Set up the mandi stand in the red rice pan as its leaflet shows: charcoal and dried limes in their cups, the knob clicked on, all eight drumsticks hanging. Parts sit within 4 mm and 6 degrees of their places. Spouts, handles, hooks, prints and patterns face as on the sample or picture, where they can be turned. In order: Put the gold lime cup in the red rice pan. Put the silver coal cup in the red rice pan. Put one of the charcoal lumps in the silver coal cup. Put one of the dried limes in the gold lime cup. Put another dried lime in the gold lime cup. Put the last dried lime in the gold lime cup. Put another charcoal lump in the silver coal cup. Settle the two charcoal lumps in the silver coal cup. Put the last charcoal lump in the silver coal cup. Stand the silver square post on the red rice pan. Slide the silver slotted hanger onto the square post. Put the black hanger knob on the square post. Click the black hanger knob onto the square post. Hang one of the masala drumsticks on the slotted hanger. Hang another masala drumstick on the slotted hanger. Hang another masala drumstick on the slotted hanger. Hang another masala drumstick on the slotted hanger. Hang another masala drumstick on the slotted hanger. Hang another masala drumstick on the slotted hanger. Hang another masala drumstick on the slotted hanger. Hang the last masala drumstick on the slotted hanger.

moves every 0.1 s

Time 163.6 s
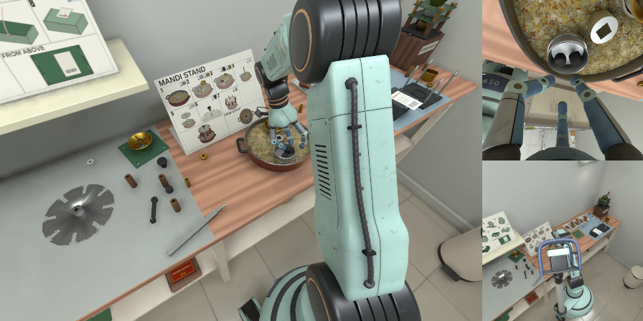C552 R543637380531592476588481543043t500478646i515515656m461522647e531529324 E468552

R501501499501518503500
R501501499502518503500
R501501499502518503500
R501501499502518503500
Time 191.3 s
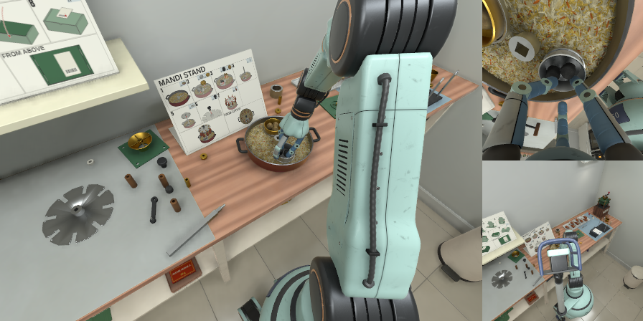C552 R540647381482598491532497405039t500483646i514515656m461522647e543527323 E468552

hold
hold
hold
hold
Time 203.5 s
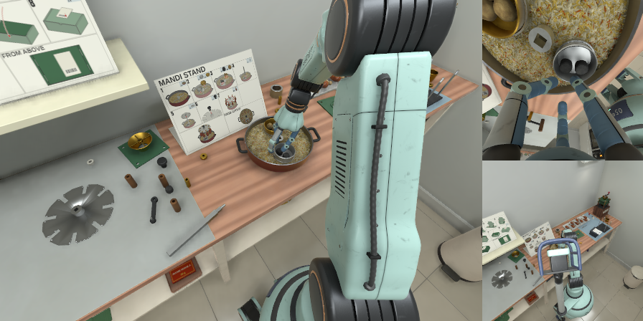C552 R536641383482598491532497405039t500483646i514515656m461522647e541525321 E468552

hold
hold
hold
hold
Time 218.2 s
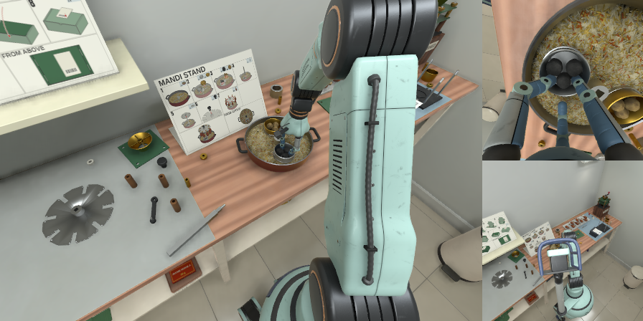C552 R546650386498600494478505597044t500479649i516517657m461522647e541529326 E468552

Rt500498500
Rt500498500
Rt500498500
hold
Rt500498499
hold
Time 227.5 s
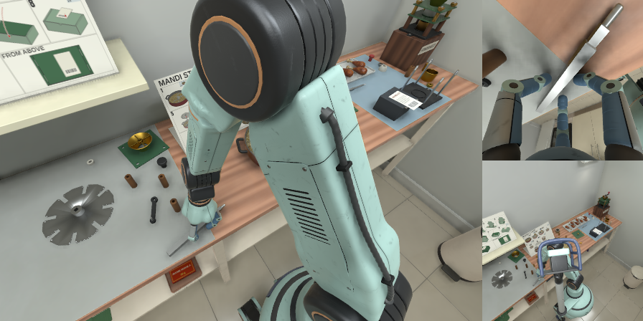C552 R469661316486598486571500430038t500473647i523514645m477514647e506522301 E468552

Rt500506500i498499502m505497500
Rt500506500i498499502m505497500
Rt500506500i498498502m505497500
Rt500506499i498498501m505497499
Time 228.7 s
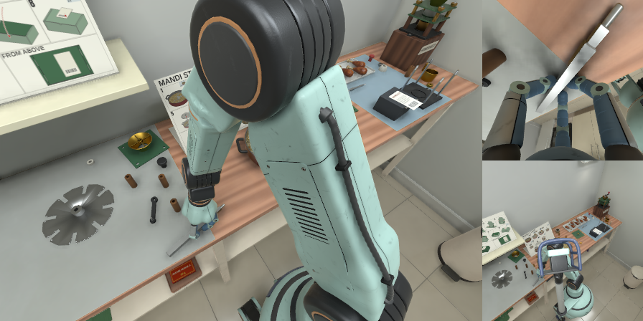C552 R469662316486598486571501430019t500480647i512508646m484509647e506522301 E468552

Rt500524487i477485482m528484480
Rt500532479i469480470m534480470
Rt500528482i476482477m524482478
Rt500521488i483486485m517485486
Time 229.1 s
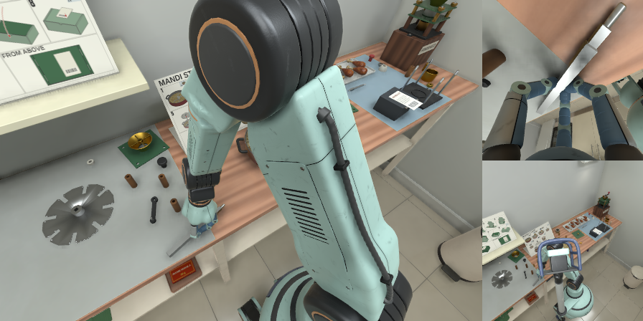C552 R469662316485598486571500430008t500483646i505508643m495508642e506522301 E468552

Rt500520489i484486486m516486487
hold
hold
R500497500
R500494501
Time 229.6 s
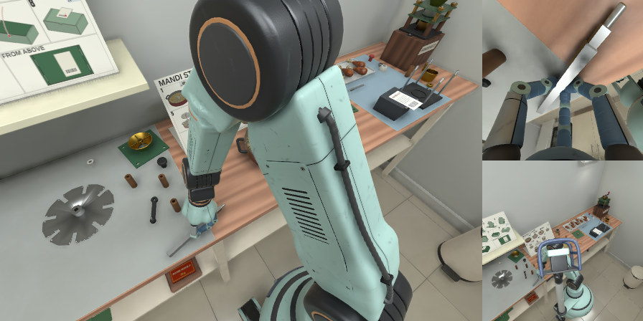C552 R469662316485598486571501430009t500483646i505508643m495508642e507522301 E468552

R498488505502500502500
R495483509505501505500
R493478515509502508500t500522487i482485484m518485484
R493475520513502509500t500525485i479483481m521483481
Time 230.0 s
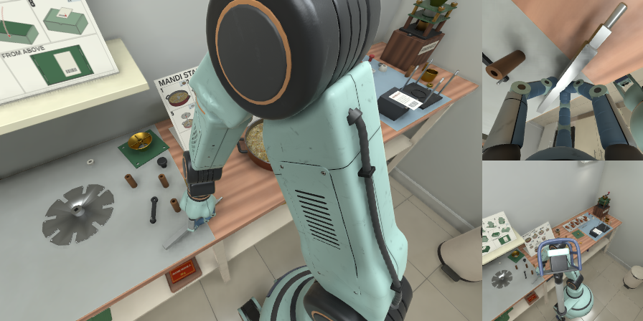C552 R467655320478597494570511429009t500483646i505508643m495508642e512517297 E468552

R496474523515502509500t500527483i476481477m524481477
R499474526516503508500t500529482i475481475m525480476
R504475528517504506500
R506476529517505504500
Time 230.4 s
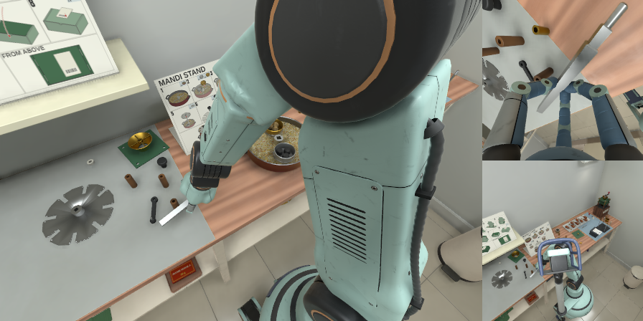C552 R466643332468593518564536432008t500483646i505508643m495508642e521512289 E468552

R508484522513504502500
R507491515509503500500
R507494512506503499500
R507494511505503498500
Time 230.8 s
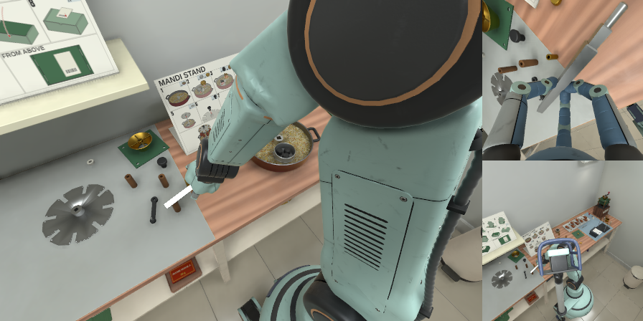C552 R470638341467588534560547435008t500483646i505508643m495508642e524510286 E468552

R507493511506503498500e503498496
R507491516508503498500t500528482
R519494520511505495500
R525485528514508493500
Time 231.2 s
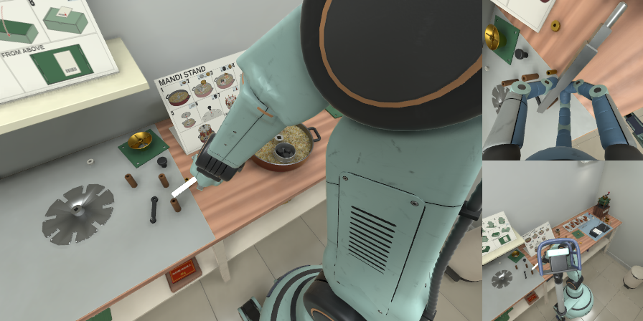C551 R475634349473584547558553438008t500483645i505508643m495508642e526509286 E468552

R525491533513509490500
R524494535512509488500
R524495533511510487500
R522496531509510486500
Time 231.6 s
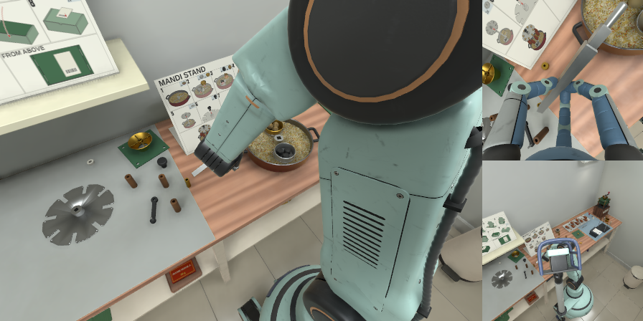C552 R487630363495577563559554439008t500483645i505508643m495508642e524510288 E468552

R518496532508510486500
R515496532507510486500
R514494530506511485500
R514492528506512485500
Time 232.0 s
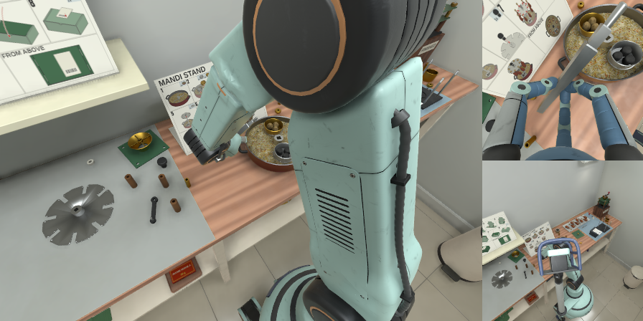C552 R495628377522569569560547435008t500483645i505508643m495508642e517515296 E468552

R515490524505512486500
R517488519503512486500
R520488513501512486500
R523488511500513486500
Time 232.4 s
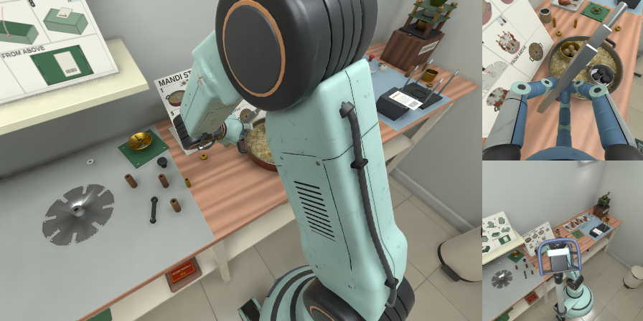C552 R504623385548559565556537425008t500483645i505508643m495508642e511520302 E468552

R525489510499513486500
R526491510498512486500
R528492511498512485500
R528494511498512485500
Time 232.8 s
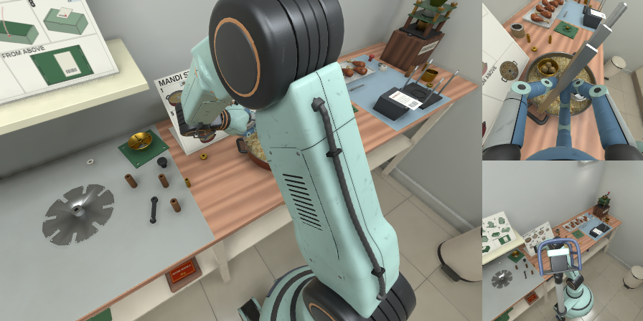C552 R517619390571548552547523415008t500483645i505508643m495508642e509526310 E468552

R527495512497512486500
R525496512497512487500
R524498512497512487500
R520500511497510488500
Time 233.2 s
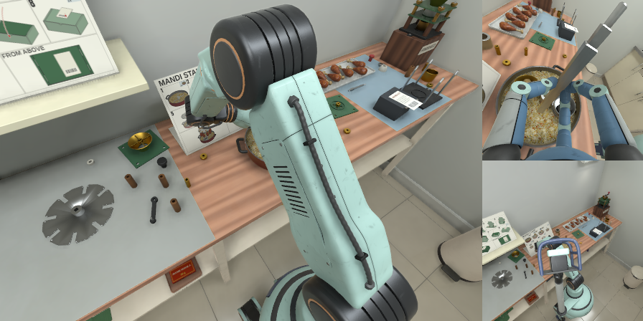C552 R529617394587534535533511406008t500483645i505508643m495508642e507535320 E468552

R517502509497508490500
R514503508498507492500
R511504506498506493500
R508506504498505494500
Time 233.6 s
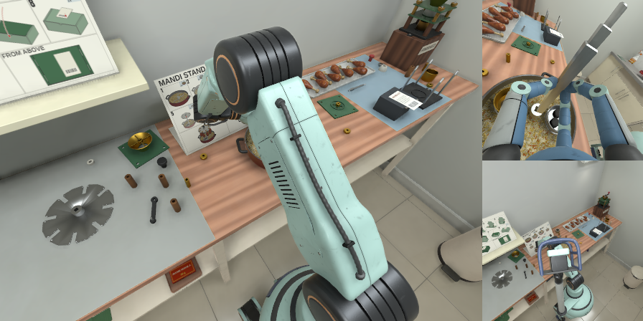C552 R536618398594524523523503403008t500483645i505508643m495508642e506543328 E468552

R505506503498503496500
R502505502
R501503500
hold
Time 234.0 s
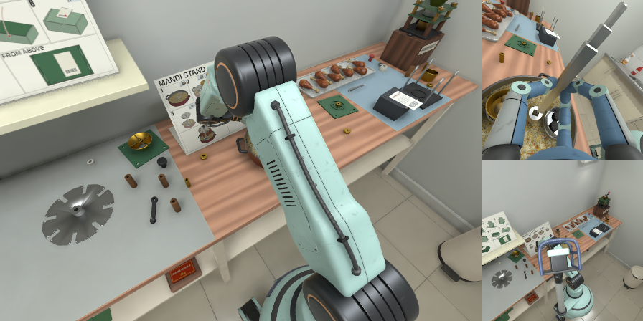C552 R537620398596521520520500402008t500483645i505508643m495508642e506547331 E468552

hold
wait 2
R499502501500498500500
R499505502501497501500
R499506502501497502500
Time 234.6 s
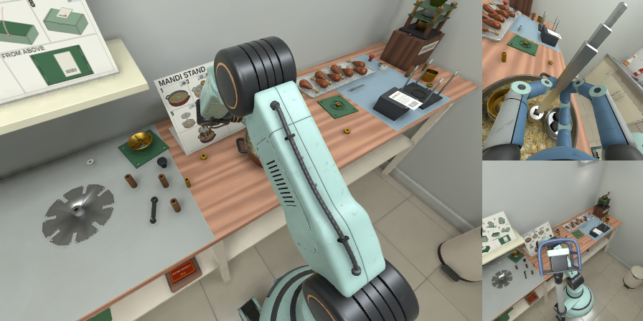C552 R537621399595521522522501403008t500483645i505508643m495508642e506547330 E468552

R499505502
R499504501
R500505500
R500505500
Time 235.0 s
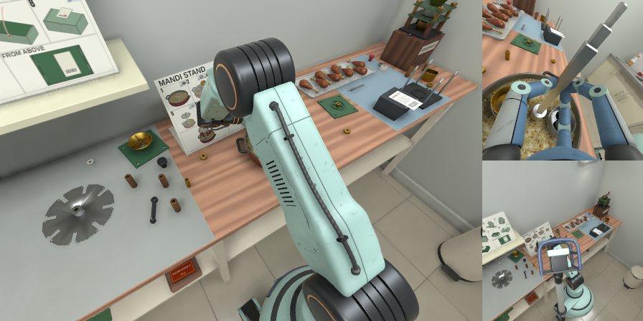C552 R537623399595522523524502403008t500483645i505508643m495508642e506548331 E468552

R500506500
R500510500
R500514499
R500517500
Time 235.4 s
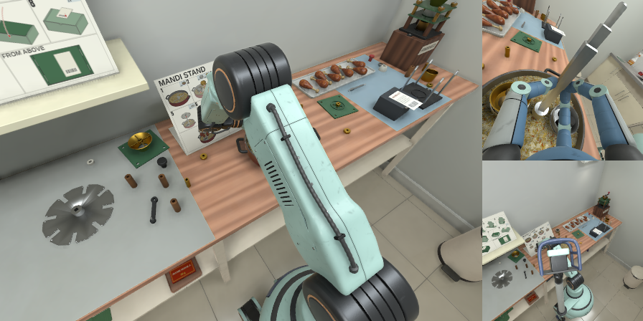C552 R537628399595522523524502403008t500483645i505508643m495508642e505550332 E468552

R500517500
R500513500
R500510500
R500508500
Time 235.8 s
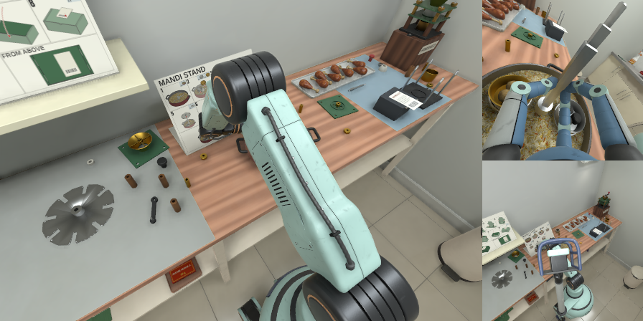C552 R537634399595522523524502403008t500483645i505508643m495508642e504555334 E468552

R500507500
R500504500
hold
hold
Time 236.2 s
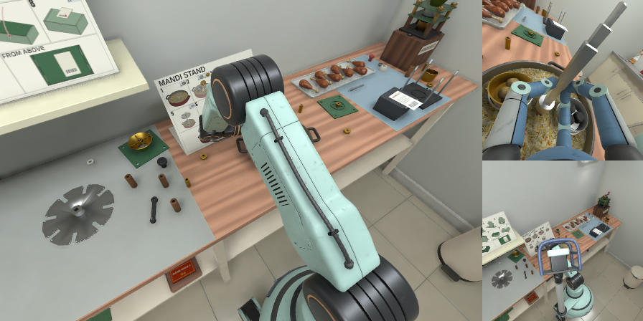C552 R537636399595522523524502403008t500483645i505508643m495508642e503556335 E468552

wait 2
Rt500515492i486489489m514489489
Rt500501500i499500500m501500500
Rt500498500i502501500m498501500
Rt500496500i503502500m497502500
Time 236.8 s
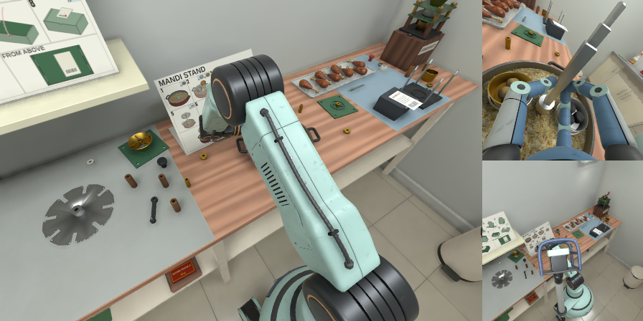C552 R537636399595522523524502403012t500481646i507509644m494509643e503556335 E468552

Rt500491500i511505501m489505501
Rt500489500i513504502m487504502
Rt500494500i512503502m486503503
Rt500499500i508502502
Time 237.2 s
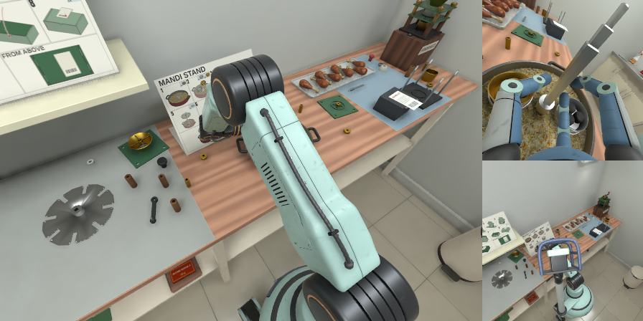C552 R537636399595522523524502403034t500471646i519513645m482513645e503556335 E468552

Rm495501502
Ri503501501m497501501
hold
hold
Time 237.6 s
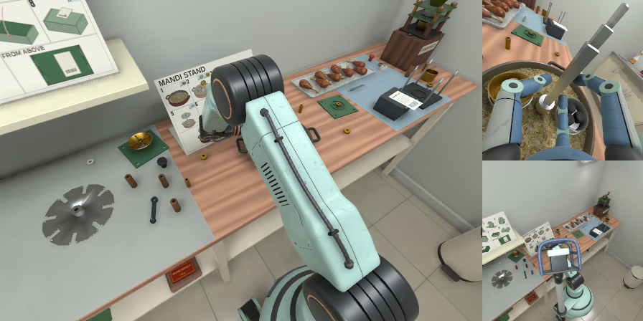C552 R537636399595522523524502403039t500472646i523514646m477514646e503556335 E468552

R496500499t500495500i505502500m495502500
R491500497i505502500
R484500495m496502500
R479500495500499500500
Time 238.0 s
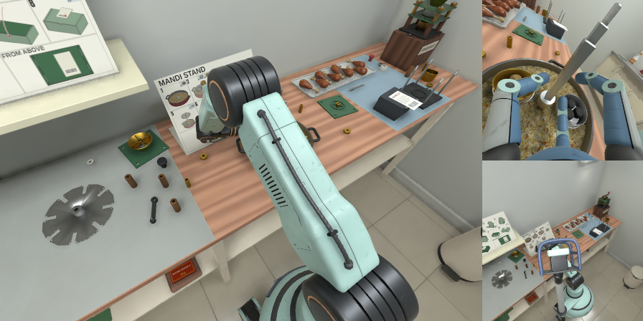C552 R533636398595522523524502403048t500468646i527516646m472516647e501556334 E468552

R478497497499495501500
R478494499498490501500
R480491499497485502500
R481490498496483502500
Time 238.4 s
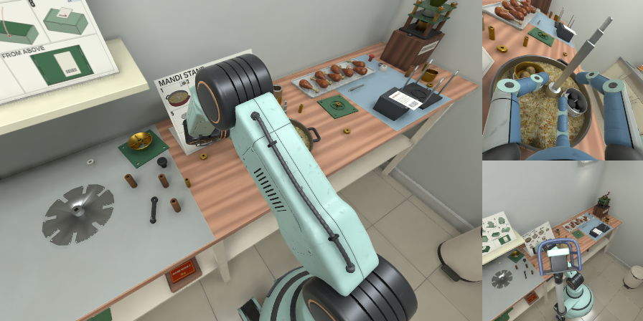C552 R523634398590525536537499407050t500467646i528516646m472516647e498552329 E468552

R480489497496482502500
R479491497496482502500
R477492496496482502500
R476493495495482503500
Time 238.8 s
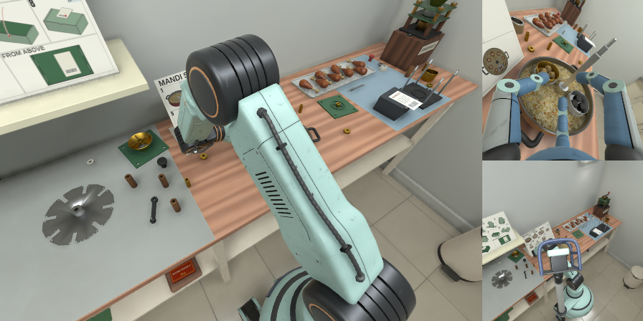C552 R513630397576530557561496421050t500467646i528516646m472516647e498542321 E468552

R475494494495482503500
R474495492495482502500
R472497491495482502500
R470498491496482503500
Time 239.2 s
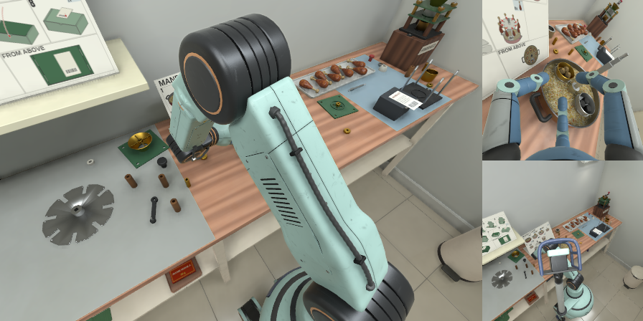C552 R500628394557537574581493441050t500467646i528516646m472516647e499533313 E468552

R469499490496482503500
R468501489495482502500
R466502489495483502500
R464503488495482502500
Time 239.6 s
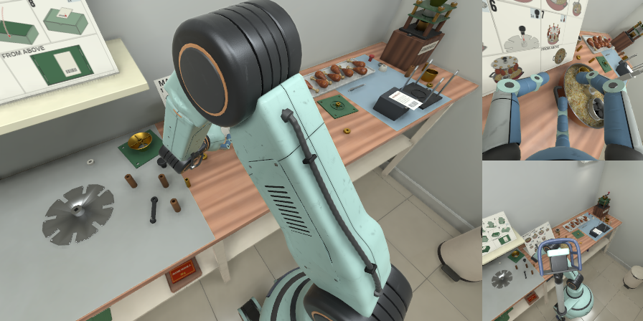C552 R485628390534544583594492466050t500467646i528516646m472516647e500528306 E468552

R463505487495482502500
R462506486494482502500
R462507486494482502500
R461507486494482503500
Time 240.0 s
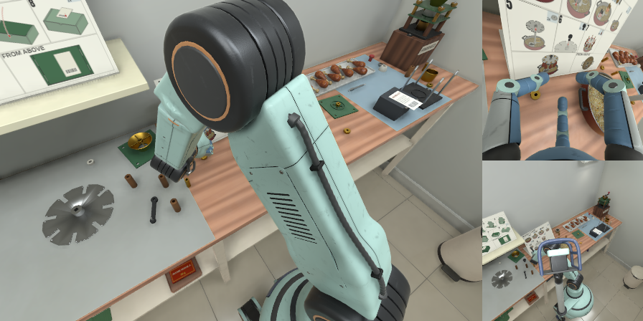C552 R467631384509551585600493493050t500467646i528516646m472516647e500526302 E468552

R461507486494482503500
R461507486495482502500
R462506487494482502500
R463505487494482502500
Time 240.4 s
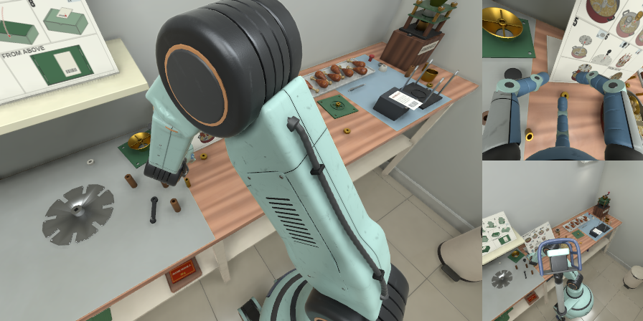C552 R449634377485558580598496521050t500467646i528516646m472516647e499526300 E468552

R465503487494482502500
R467502487494482501500
R469501486493482500500
R471501486493482500500
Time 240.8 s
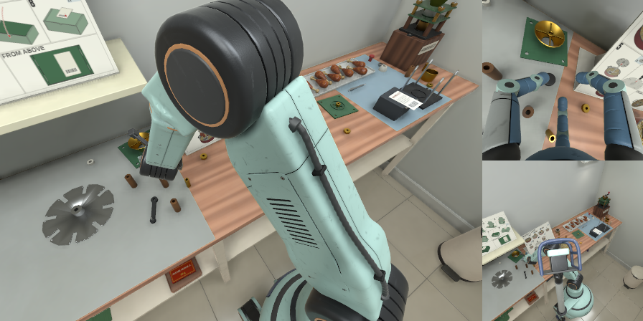C552 R434636370465565567589500546050t500467646i528516646m472516647e499525300 E468552

R473501486493482499500
R475501486494483498500
R476501484494483497500
R477502483493482496500
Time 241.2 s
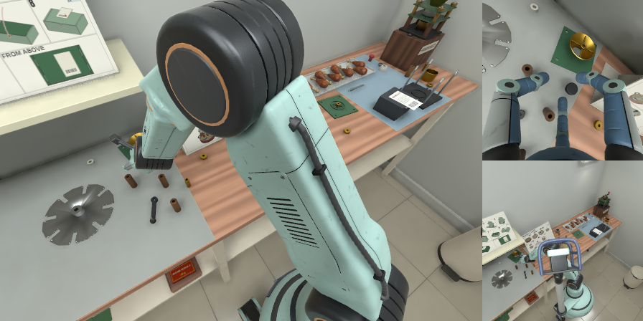C552 R422636363452572550573502568050t500467646i528516646m472516647e499525300 E468552

R479503482493483495500
R479504481494484494500
R477505478494483493500
R477506477494483492500
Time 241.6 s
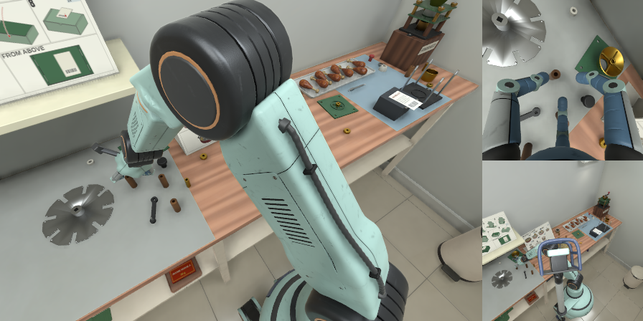C552 R413639354449581529554504584050t500467646i528516646m472516647e496528301 E468552

R475506477495484492500
R473508475495484491500
R469509475496485490500
R464510473496485490500
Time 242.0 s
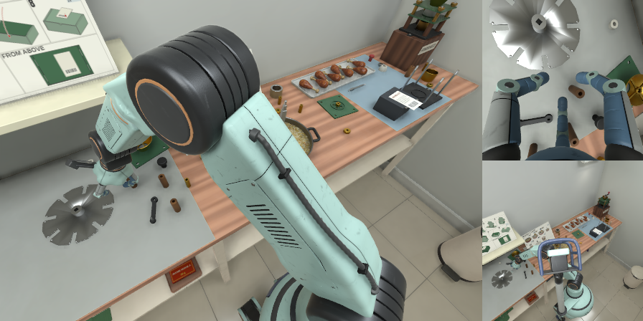C552 R401643343456589512533503594050t500467646i528516646m472516647e488534301 E468552

R460512473497485490500
R457513475499485490500
R458512479501487491500
R460511483502489492500
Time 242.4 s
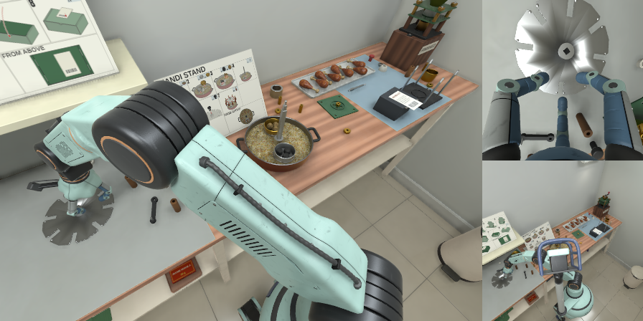C552 R384648332470595502512501599050t500467646i528516646m472516647e474549299 E468552

R467510489504492492500
R477509494505494493500
R486507497504495495500
R494505500504497495500
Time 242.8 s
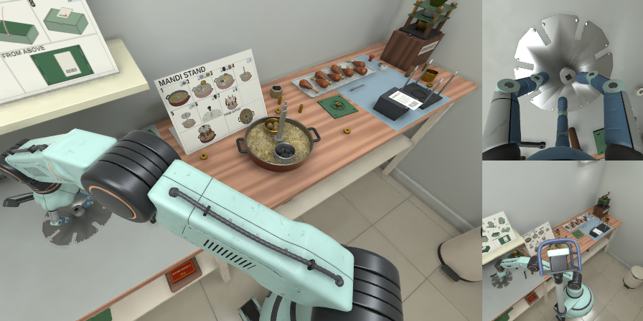C552 R373652329480598505502495600050t500467646i528516646m472516647e463566296 E468552

R499503501503498496500
R501502501502499498500
R501501500501500499500
hold
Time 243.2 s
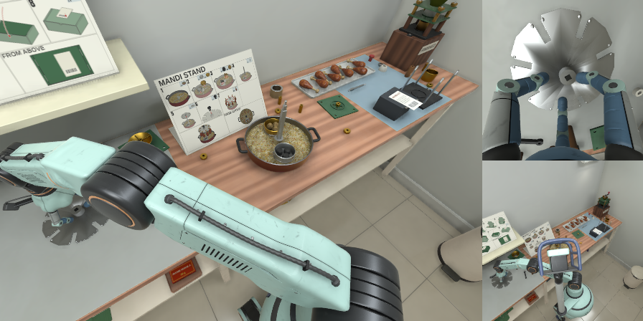C552 R373653329485598508500492600050t500467646i528516646m472516647e462569295 E468552

hold
hold
R500500501
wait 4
R496503504500499500500
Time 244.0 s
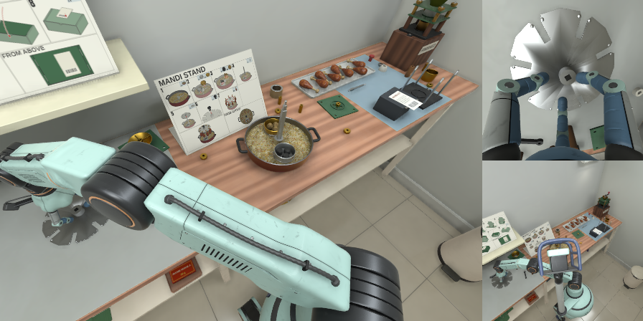C552 R373653329485598508500491600050t500467646i528516646m472516647e462569295 E468552

R492506507
R492511506
R495514503
R497513502
